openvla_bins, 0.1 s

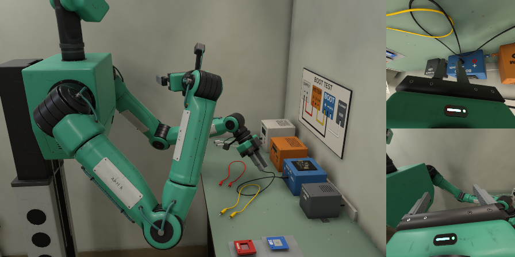R -47 -159 1048, -37 -25 90, 93 -14 35, 110. L 279 150 1361, 55 84 -7, 58 -31 76, 28. Base. Camera 1530, -2 -94 -34

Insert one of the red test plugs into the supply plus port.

128 128 128 128 128 128 255 122 128 129 128 141 133 64 128 128 128
